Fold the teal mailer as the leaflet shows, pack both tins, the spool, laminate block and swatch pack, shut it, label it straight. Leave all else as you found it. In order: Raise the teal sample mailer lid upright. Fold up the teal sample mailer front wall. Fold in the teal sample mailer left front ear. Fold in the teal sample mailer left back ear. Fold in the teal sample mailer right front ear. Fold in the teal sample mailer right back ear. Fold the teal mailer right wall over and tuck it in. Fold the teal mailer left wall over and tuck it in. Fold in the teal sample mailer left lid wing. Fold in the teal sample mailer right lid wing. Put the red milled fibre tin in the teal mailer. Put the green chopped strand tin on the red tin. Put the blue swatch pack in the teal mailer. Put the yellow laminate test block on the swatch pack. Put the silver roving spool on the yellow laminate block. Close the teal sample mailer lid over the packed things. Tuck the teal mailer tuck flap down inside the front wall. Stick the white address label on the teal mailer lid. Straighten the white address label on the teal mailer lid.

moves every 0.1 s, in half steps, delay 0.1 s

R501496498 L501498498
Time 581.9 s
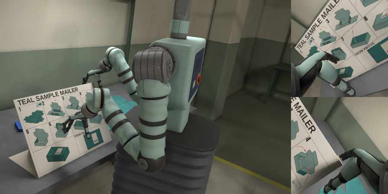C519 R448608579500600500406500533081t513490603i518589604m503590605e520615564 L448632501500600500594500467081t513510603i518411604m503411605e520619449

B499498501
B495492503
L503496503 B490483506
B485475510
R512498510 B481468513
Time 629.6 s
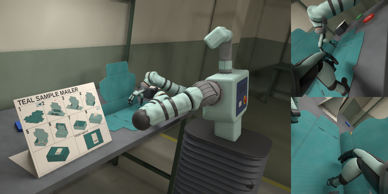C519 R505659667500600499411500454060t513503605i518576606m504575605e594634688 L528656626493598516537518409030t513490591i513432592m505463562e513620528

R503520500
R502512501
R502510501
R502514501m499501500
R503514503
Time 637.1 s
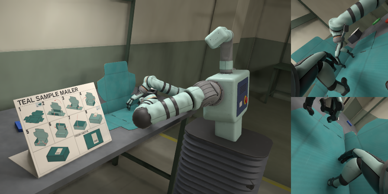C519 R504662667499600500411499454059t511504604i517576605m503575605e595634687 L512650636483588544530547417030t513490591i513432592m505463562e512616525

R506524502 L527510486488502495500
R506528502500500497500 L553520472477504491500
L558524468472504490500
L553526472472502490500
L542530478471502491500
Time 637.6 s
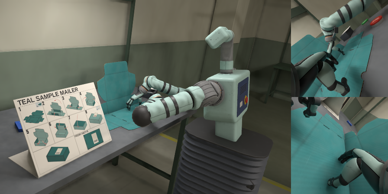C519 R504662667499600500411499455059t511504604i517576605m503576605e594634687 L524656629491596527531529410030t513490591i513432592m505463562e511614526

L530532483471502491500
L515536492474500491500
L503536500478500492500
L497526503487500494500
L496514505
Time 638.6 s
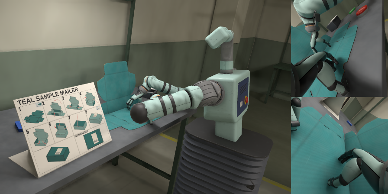C519 R504662667499600500411499455059t511504604i517576605m503576605e594634687 L527666628498600507532507405030t513490591i513432592m505463562e509615534

L493502505503500503500
hold
hold
L496502505
L493502505t499501500
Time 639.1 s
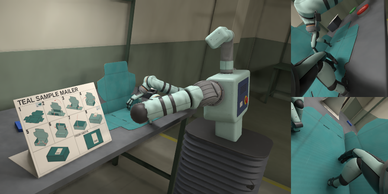C519 R504662667499600500411499455059t511504604i517576605m503576605e594634687 L526666628497600507532508406030t513490591i513431591m505463562e509615534

L495502503503500500500
hold
hold
L495502503
L493502505
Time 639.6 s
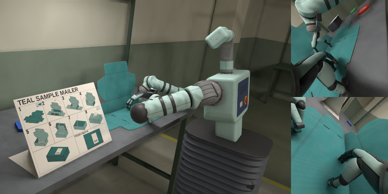C519 R504662667499600500411499455059t511504604i517576605m503576605e594634687 L525666629497600508532509406031t514491591i513431591m505463562e509615534

Lt498500500
hold
Lt497499500
Lt497498500
L495504503502500501500
L495502503510500503500
L493498505520500507500t496497499
R504528501 L492496504528500510500e520522464
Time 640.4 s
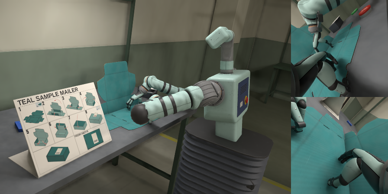C519 R504662667499600500411499455059t511504604i517576605m503576605e594634687 L525665629495599515532516407032t515492591i513431591m505463562e511617531

L492496504532500512500
L493494505537500513500t495496499
L493494505537502513500t494495499
L492494504535502514500t494494498
L492494504531500513500t494493498
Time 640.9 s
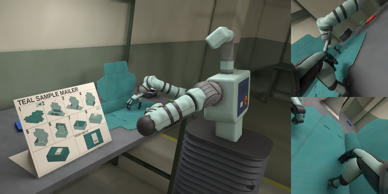C519 R504662667499600501411499455059t510504604i517576605m502576605e594634687 L524662629486589544529546416033t515492591i513431591m505463562e520625519

L493496505521500510500
Lt494493498
hold
Lt493493497
hold
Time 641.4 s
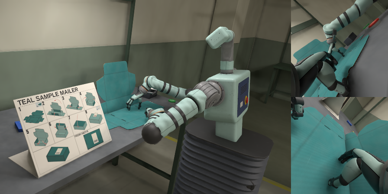C519 R504662667499600501411499455059t510504604i516576605m502576605e594634687 L525662628483585551528553420032t514491591i513431591m505463562e524629516

L492496509506500502500t493493497
L492488509510500503500
L491482508513502506500
L492480509515502507500
L497478503515500504500t503503501
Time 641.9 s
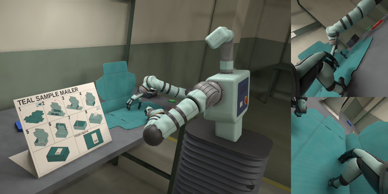C519 R504662667499600500411499455059t510504604i517576605m503575605e594634687 L523659630480580557526561425025t507484589i513431591m505463562e526631514

L500476500513500503500t505505502
L500486500507500504500t505505502
hold
hold
hold
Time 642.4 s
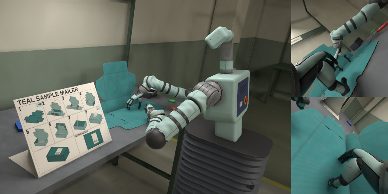C519 R504662667499600500411499455059t510504604i517576605m503575605e594634687 L523655630479575562524566429030t513490591i513431591m505463562e529633513

hold
L503502500488502495500
L507506498475502492500
L508508496471502491500
L508508496469502490500e451448527
L507508495469502490500
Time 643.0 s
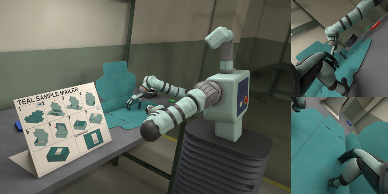C519 R504662667499600500411499455059t510504604i517576605m503575605e594634687 L525658628485587546527549417030t513490591i513431591m505463562e519623517

L508508496469502490500
L508508496469502490500
R507528501 L508510496469502490500
L504520498467502490500
L502528501467500490500
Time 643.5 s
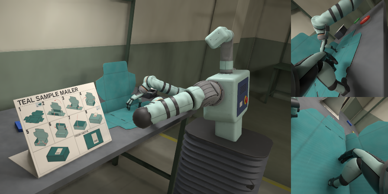C519 R504662667499600500411499455059t510504604i517576605m503575605e594634687 L527662626494598519529520406030t513490591i513431591m505463562e511615527

L500524503475500492500
L499516504485500496500
L494508508
L489504509498500499500
L487504510
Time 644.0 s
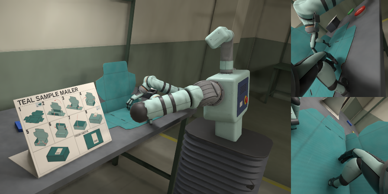C519 R504662667499600500411499455059t510505604i517577605m503576605e594634687 L526666627498600506530507405030t513490591i513431591m505463562e509613533

L487504510
L489504509
L491504508
L493504505
Lt499500500
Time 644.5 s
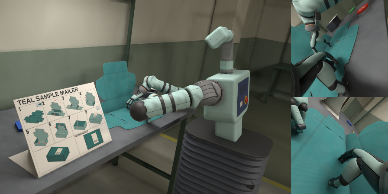C519 R504662667499600500411499455059t510505604i517577605m503576605e594634687 L524666628498600506530506405030t514490591i513431591m505463562e508613534

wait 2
L496504505t498500500
L495504506
L495504503
hold
Lt498500499
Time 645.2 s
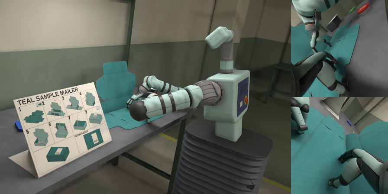C519 R504662667499600500411499455059t510505604i517577605m503576605e594634687 L524666629498600506530506405030t513490591i513431591m505463562e508612535

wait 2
L495504503
L493504505
L493504505
hold
Lt497499499
hold
L495504503
L495500503513502503500t496498499
L495494503525502508500
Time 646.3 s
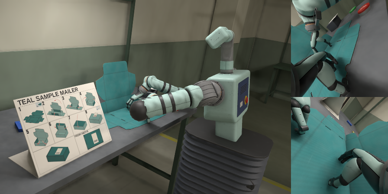C519 R504662667499600501411499455059t510505604i517577605m502576605e594634687 L523666629498600507530507405032t514491591i513431591m505463562e509613533

L493492502529500509500
L493488502531500510500t496497499
L493484502532500512500e528526458
Re506514490 L493482502532500512500t495495498e529526459
L493482502529502509500
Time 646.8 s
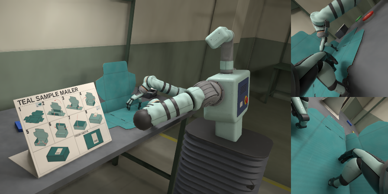C519 R504662667499600501411499455059t510505604i517577605m502576605e594634686 L523663630490594533528535411033t514493592i513431591m505463562e515620522

L495484503525502508500t495494497
Lt495494497
L495496506t495494497
L494498508503500503500t495494497
hold
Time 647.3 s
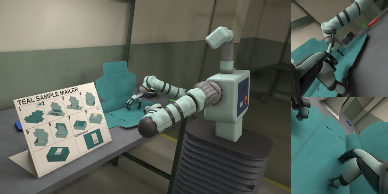C519 R504662667499600501411499455059t509505604i517577605m502576605e594635686 L523660629486588545526547416031t513490591i513431591m505463562e519624518

hold
hold
L494486508512502505500
L492476506523502509500t495496498
L489472507526500509500
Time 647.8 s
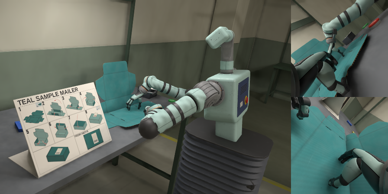C519 R504662667499600501411499455059t509505604i517577605m502576605e594635686 L523658629484585551525553419030t512489590i513431591m505463562e522626516

L488472508522500508500
L486472514513502506500
L483472517t496498499
L478472520500500500500t497499499
L473474522496500499500t498500499
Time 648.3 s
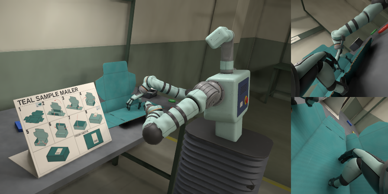C519 R504663667499600501411499455059t509505604i517577605m502576605e594635686 L520650631481577561523563426028t511487590i513431591m505463562e522627516

L471480525t499500500
L468486525t499501500
L466492524t500501500
L464498524
L459504523t500501500
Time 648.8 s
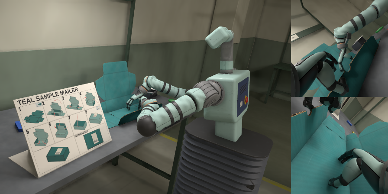C519 R504663667499600500411499455059t509505604i517577605m502576605e594635686 L512647637482579559524562425029t512489590i513431591m505463562e517622522

L458510522e485488521
L458512522e486492522
L459514520e490500521
L465518517e496504517
L473516511499500502500e497502513
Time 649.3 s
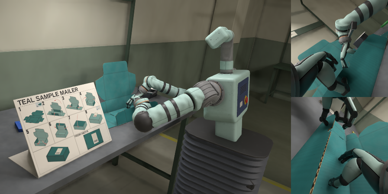C519 R504663667499600500411499455059t509505604i517577605m502576605e594635686 L502650643482579559524562425030t513490591i513431591m505463562e514621527

L500500494493500499500e492482501
L527486478485500496500e485460487
L542490470478500495500t498501500
L543500471477502493500t499501500
L526502482484502494500
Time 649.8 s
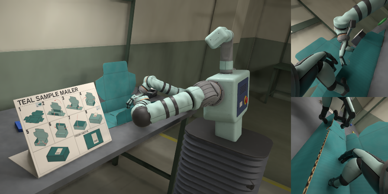C519 R504663667499600500411499455059t509505604i517577605m502576605e594635686 L506650638484586549526551418030t512490591i513431591m505463562e511612525

L508500494
hold
Lt501500500
L500498503
Le510526498
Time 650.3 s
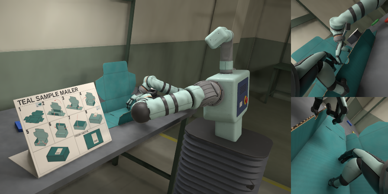C519 R504663667499600500411499455059t509505604i517577605m502576605e594635686 L509650636486588545526547416031t512490591i513431591m505463562e510610525

Le524552494
Le531564495
Le535568499
Le538570501
Le531554503
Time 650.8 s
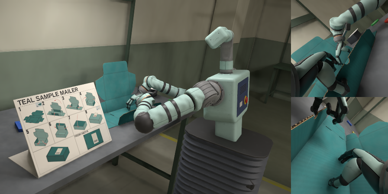C519 R504663667499600500411499455059t509504604i517577605m503576605e594635686 L509650636487588545526547415031t513491591i513431591m505463562e518627524

Lt500499500
hold
hold
L490508463497500500500t500499499
L477518422493500499500
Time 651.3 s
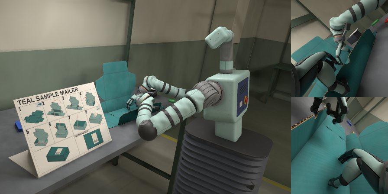C519 R504663667499600500411499455059t510505604i517577605m503576605e594635686 L508651635487588545526547415030t513490591i513431591m505463562e521628520

L459514410
L445508414497500497500t499501500
L440504420494500498500
L438500434491502498500t500501500
L442488479490504497500
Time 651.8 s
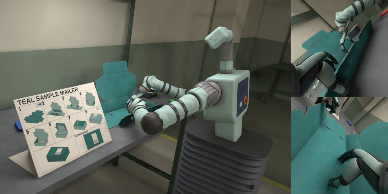C519 R504663667499600500411499455059t509504604i517577605m503575605e594635686 L495654612488591540526542413030t513490591i513431591m505463562e520605504

L452478525488506495500
L470476554485512496500
L487478568486516498500
L510482572486518498500
L531490568486518498500
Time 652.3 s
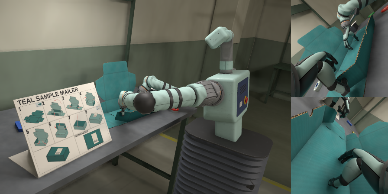C519 R504663667499600500411499455059t510504604i517577605m503575605e594635686 L487649621494595530518531407031t513490591i513431591m505463562e509595520

L546498557488516498500t500499500
L551504546490514499500
L549510529493512499500
L545510518496510499500
L530508507
